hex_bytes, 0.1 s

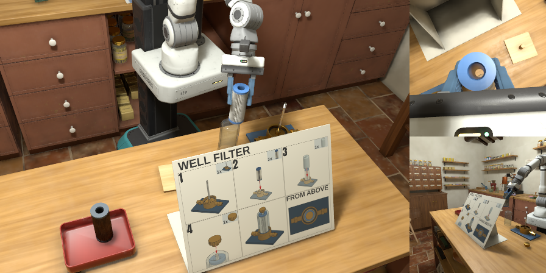R 139 716 872, -2 82 -57, -100 -1 2, 42. Camera 956, 4 70 71, 100 -6 0

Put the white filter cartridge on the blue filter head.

7B46EB787850815790B45
